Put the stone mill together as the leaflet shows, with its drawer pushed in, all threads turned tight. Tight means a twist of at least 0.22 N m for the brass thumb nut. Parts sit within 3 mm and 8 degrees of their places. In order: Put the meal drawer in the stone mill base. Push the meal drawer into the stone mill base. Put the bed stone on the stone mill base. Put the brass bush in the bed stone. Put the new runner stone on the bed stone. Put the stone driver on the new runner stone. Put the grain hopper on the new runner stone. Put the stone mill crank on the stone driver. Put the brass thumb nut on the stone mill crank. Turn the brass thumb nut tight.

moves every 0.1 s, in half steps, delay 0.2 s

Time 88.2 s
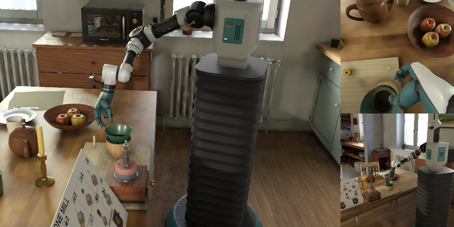C524 R432694644536574443433563539042t515518624i523575625m506576625r490540566l479539559e467617732

R521530473t500505500i500496500m500495500
R518526475t500501500i500499500m500499500
R511514484t500505499i500498500m500498499r500500499
Rt500502500i500498500m500498500r500499500
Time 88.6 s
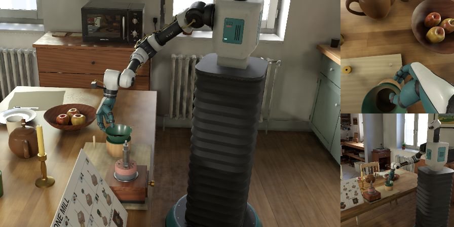C524 R436699640536574443433563539033t515523624i523571625m506570625r490540566l479539559e474630729

Rt500505499m500497499r500500499
Rt500500501m500499500r500500501
R502498499t500506499i500497500m500498500r500500499
Rt500503500i500496500m500497500r500500501
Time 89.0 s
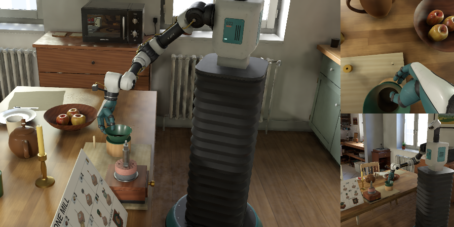C524 R436701638536574443433563539027t515526624i523569625m506568625r490540566l479539559e477634726

Rt500504500m500496500
Ri500496500m500496500
Rt500503500i500496500m500496500
Rt500503500i500496500m500496500
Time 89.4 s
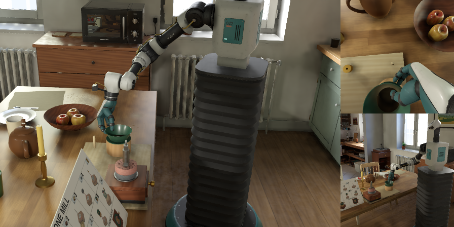C524 R436701638536574443433563539019t515530624i523565625m506564625r490540566l479539560e477634726

Rt500504500i500496500m500496500
Ri500496500m500496500
Rt500504500i500496500m500496500
Rt500504500i500496500m500496500
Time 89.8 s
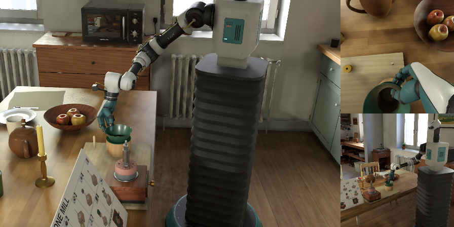C524 R436701638536574443433563539011t515534624i523560625m506560625r490540567l479539560e477634726

Rt500504500i500496500m500496500
Rt499504500i500495500m500496500
Rt499504500i500495500m500496500
Rt500504500i500496500m500501500
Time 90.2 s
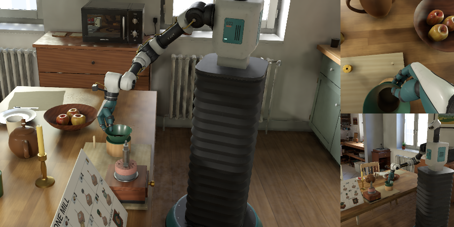C524 R436701638536574443433563539001t516538624i523555625m506555625r490540567l479539560e477634726

Rt501510496i499495498m500496498r500500499l500500499
Rt503525488i497489494m499489493r500500497l500500498
Rt504527486i497487493m499487493l501500497
Rt503525488r500500497
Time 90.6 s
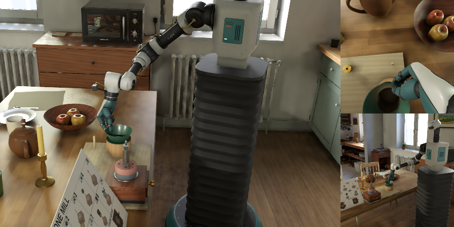C524 R436701638536574443433563539000t515541624i524553626m506553625r490540566l479539559e477634726

Ri497487494r500500497l501501497
Rt504526487r500500497
R502492499i495487494m501487493r500500497l500500498
R501468495t504527486r500500497l500500498
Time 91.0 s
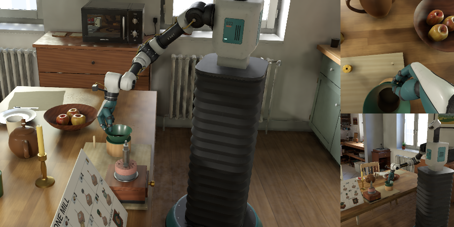C524 R436701638536574443433563539000t515542624i525551625m504553624r490540562l479540555e477634726

R501440486t504528486i496486494l500500498
R498424462499502498500t504531483i497486493m496484491r500501497l500501498
R498420438499504498500t506534480i496486493m495481489
R495422423501504497500t507536478m496480488l500501499
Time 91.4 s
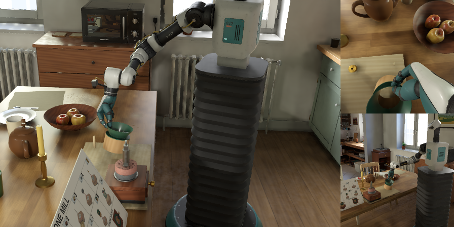C524 R436693636536574443433563539000t514542624i524549624m509554625r491540559l479540553e474630727

R495426419501504497500r499501499l500501499
R495428414501504497500t508536479
R497430415501504497500t509536479r499501499l500501499
R500432416501504497500
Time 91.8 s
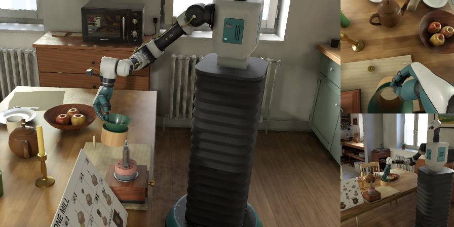C524 R434677620535573442435564542000t513542623i526548623m507554625r490541557l478541551e473635712

R501432417501504497500
R503432416499506498500r500502499
R506432417499506498500
R510430417501504497500
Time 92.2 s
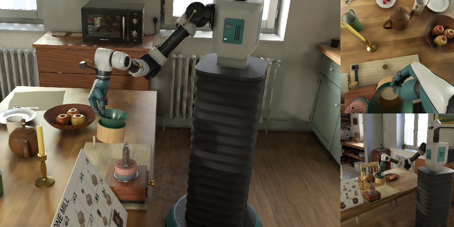C524 R434663601535573441438565544000t513542623i526548623m507554625r490542556l478542551e478639684

R515432421501504497500
R527434421499506498500t510536478m498479487
R538440423499508498500
R555454425500508496500
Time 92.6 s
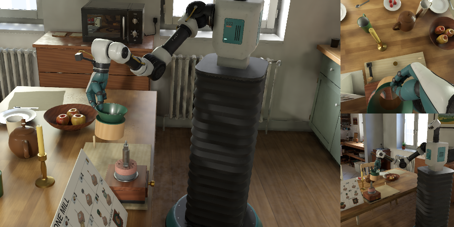C524 R436649583534573441441566547000t513542623i526548623m507554625r490543555l478542551e483631659

R567474429500506496500
R566492443499506498500
R552500462
R529500482499504498500
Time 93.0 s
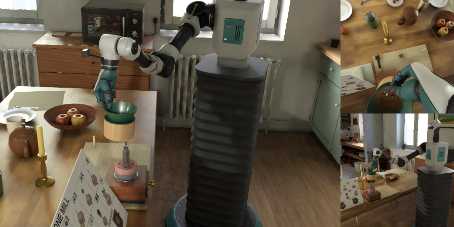C524 R447642566533572439445567550000t514542623i526548624m506554625r490543555l478542551e493622642

R510496497499502498500t511536478i493487493
hold
hold
hold
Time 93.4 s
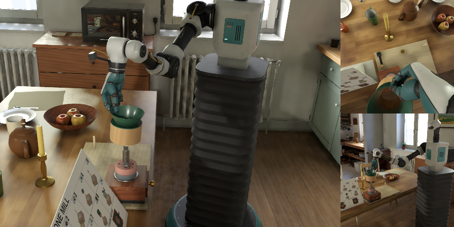C524 R452643562531572438446567551000t514542623i526548624m506554625r490543555l478542551e498622638

R504494502
R501506502501498497500
R496528498503494493500t512537477i494486492
R494546494502492492500
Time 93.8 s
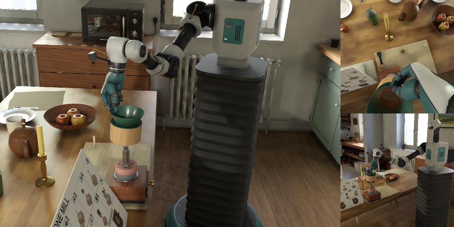C524 R452643562532572439446567551000t514542623i525548624m506554625r490543555l478542551e498622638

R495554496502492492500
R496562498i497485493
R500566500501498497500
R504570502
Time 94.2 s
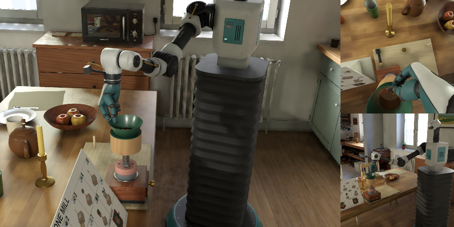C524 R451654561539572442447569549000t514542623i521550624m506554625r490543555l478542551e496621638

R504570502
R502562503i494485491
R502554503
R502536503
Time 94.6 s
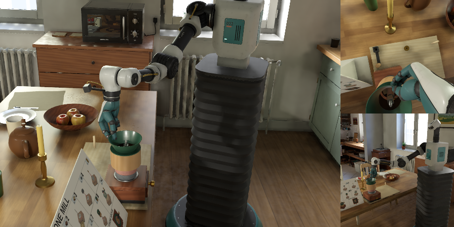C524 R451670561540571443447569549000t515542624i525549624m506554625r490543555l478542551e497623639

R504512502i496485492
hold
hold
hold
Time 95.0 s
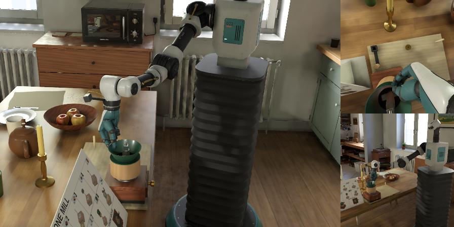C524 R451678561540571443447569549000t515542623i523550624m506554625r490543555l478542551e497624639

hold
hold
R502492503
Ri497485493
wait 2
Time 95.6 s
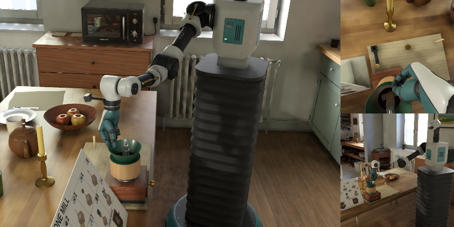C524 R451677561540572443447569549000t515542623i522550624m506554625r490543555l478542551e497624639

R506504506
R509514506498500501500
R508514505
R504508502
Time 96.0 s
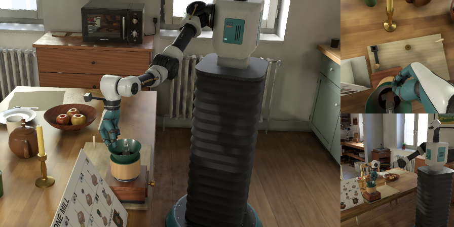C524 R451678561540572443447569549000t515542623i524550624m506554625r490543555l478542551e498624640

R503506501
R504506502
Rm499479486
R504498502
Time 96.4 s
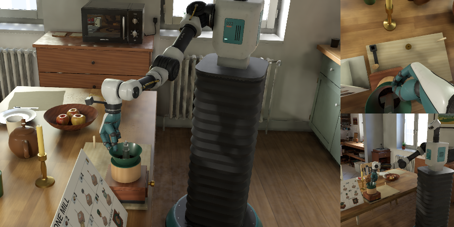C524 R451682561539572442447569549000t515542623i524550624m506554625r490543555l478542551e498626640

hold
hold
R504494502
R503490505
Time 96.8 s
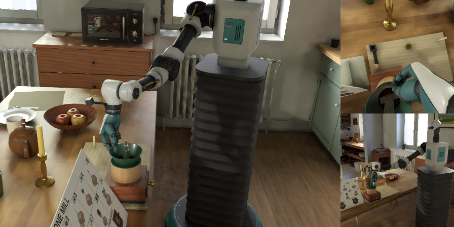C524 R451682561539571442447569549000t515542624i524550624m506554624r490543555l478542551e498626640

hold
R501494506
hold
R499494503
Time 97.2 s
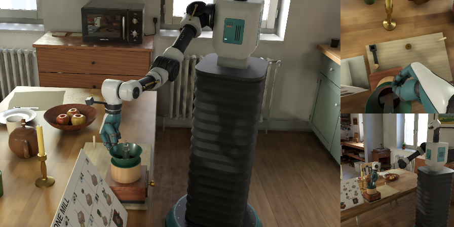C524 R451682562539572442447569549000t515542623i524550624m505554625r490543555l478542551e498626641

R499492498
R502494496
R505494497
R507494500
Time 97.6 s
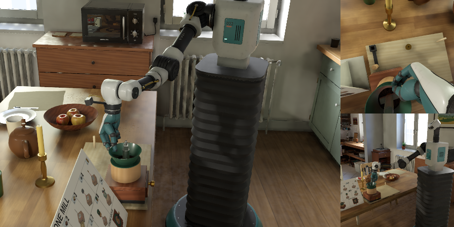C524 R451682562539572442447569549000t515542624i524550624m505553624r490543555l478542551e498626641

R508494502
R508496505
R506494506
R504494507
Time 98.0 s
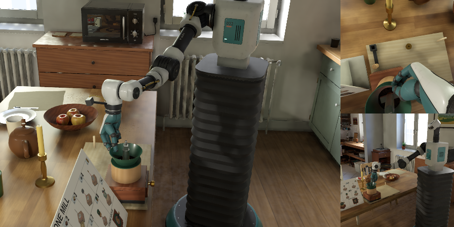C524 R452682561539572442447569549000t515542624i524550624m505554624r490543555l478542551e498626640

R501494506
R500494504
R501494502
R502496499
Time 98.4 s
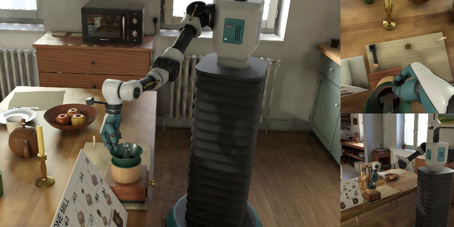C524 R452682562539572442447569549000t515542624i524550624m505554624r490543555l478542551e499627641

R502500499
R503502501
R504502502
hold
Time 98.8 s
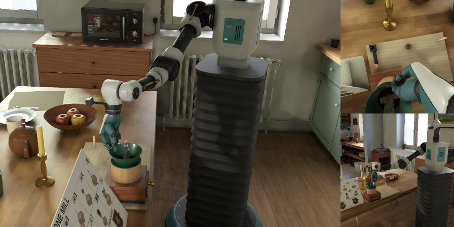C524 R451682562539572442447569549000t515542624i524550624m505553624r490543555l478542551e498626641

hold
R504496502
R503490505
R504490507
R502492508
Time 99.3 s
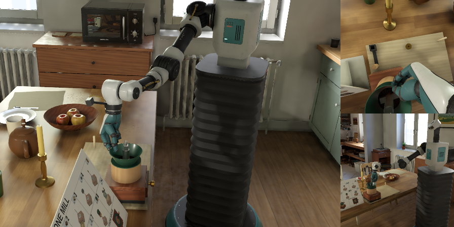C524 R452682562539572442447569549000t515542624i524550624m505553624r490543555l478542551e498626641

R501494502
R501494495
R506494499
R510494505
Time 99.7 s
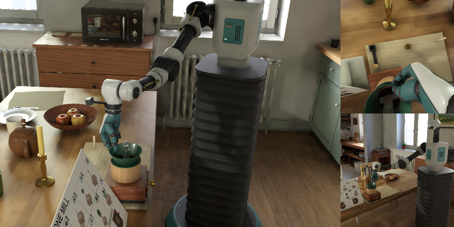C524 R451682562539572442447569549000t515542624i524550624m505553624r490543555l478542551e498627641

R504494507
R495494503
R499494498
R508494498
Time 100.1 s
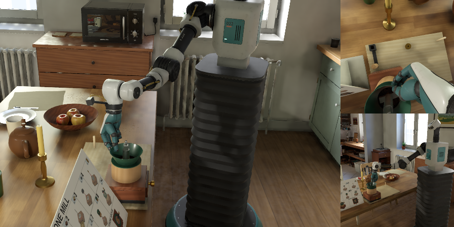C524 R452682562539572442447569549000t515542624i524550624m505553624r490543555l478542551e499627641

R509494504
R503494510
hold
R500496500
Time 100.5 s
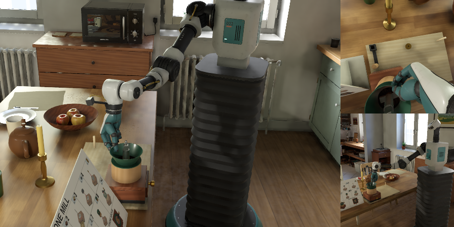C524 R452682562539572442447569549000t515542624i524550624m505553624r490543555l478542551e499627641

R502502499
R504502500
R504502502
hold
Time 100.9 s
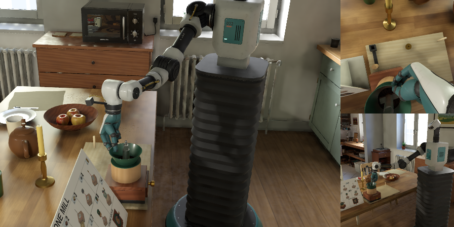C524 R451682562539571442447569549000t515542624i524550624m505553624r490543555l478542551e498626641

hold
R504494502
R504490502
R503490505
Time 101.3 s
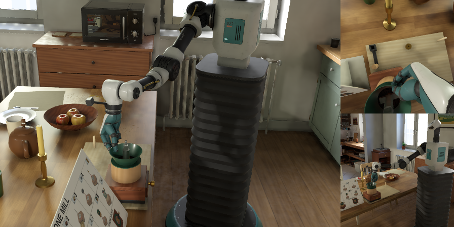C524 R452682562539571442447569549000t515542624i524550624m505553624r490543555l478542551e498626641

R503492505
R502494503499500498500
R501494502
hold
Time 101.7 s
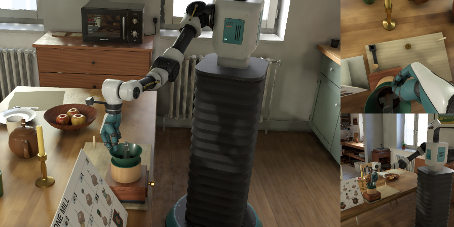C524 R452682562539572442447569549000t515542624i524550624m505553624r490543555l478542551e498627641

R502494499
hold
R505494501
R507494503
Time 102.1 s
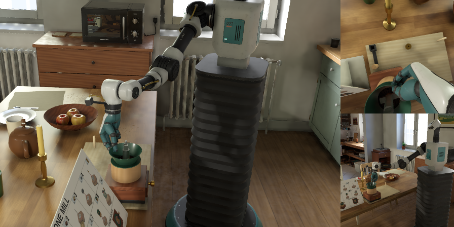C524 R451682562540571442447569549000t515542624i524550624m505553624r490543555l478542551e498626641

R507494503
R505494504
R505496504
R503496505
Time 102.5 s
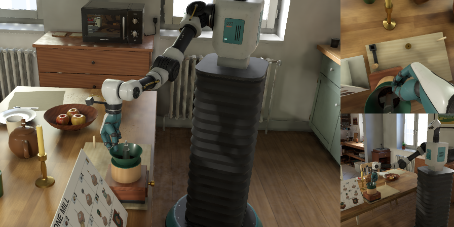C524 R452682562540571442447569549000t515542624i524550624m505553624r490543555l478542551e498627641

R500494504
hold
R503496501
R503500501
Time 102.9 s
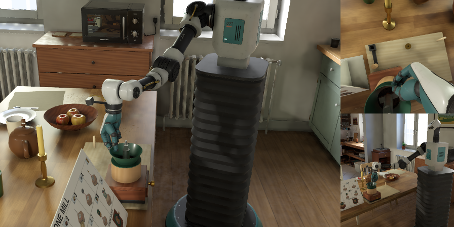C524 R452682562540571442447569549000t515542624i524550624m505553624r490543555l478542551e498627642

R503502501
hold
hold
R503502501t509529485i497489495m499484491
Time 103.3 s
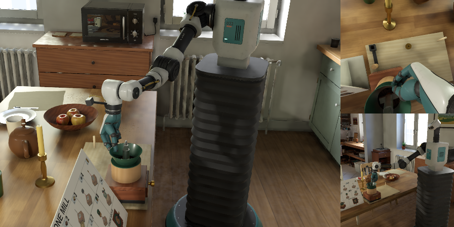C524 R452682562540571442447569549000t515542624i524550624m505553624r490543555l478542551e498626641

Rt503511496i499496498m500494497
R504502502t500499500i500501500m499501500
Rt500497500i500504500m499503500
Rt500496499i500506500m500506500
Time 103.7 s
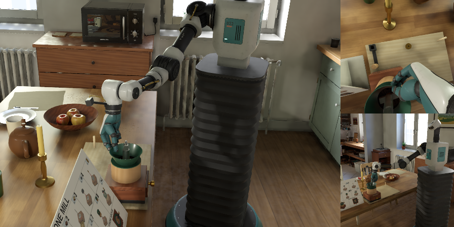C524 R452682562540571442447569549000t515540624i524549624m506553624r490543555l478542551e498626641

R504498502501500502500t500484500i501517501m500519501r500498504l500498504
Rt500473499i500521501m500522501l500499503
Rt500479500i500521501m500517501r500498507l501498506
Rt500490500i499512500r500499504l501499503
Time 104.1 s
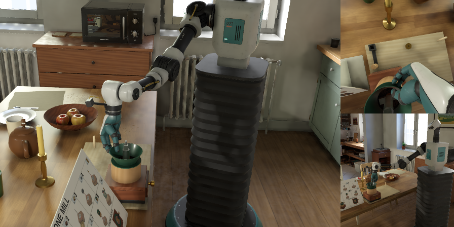C524 R452683562540572442447569549019t515529624i525562625m506566625r490542558l478541553e498626641

Rt500499500i499506500l500500503
Rm501501500r500500502l500500502
Rt500501500r500500502
R500492504r500500502
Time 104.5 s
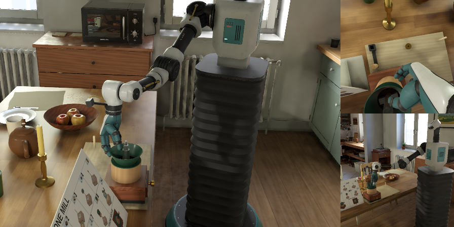C524 R452683562539572442447569549048t515514624i524578625m506578625r490541563l478540557e498626641

R492478517r500500502l501500501
R482464532
R471462545502492503500l500500501
R468470552505482509500
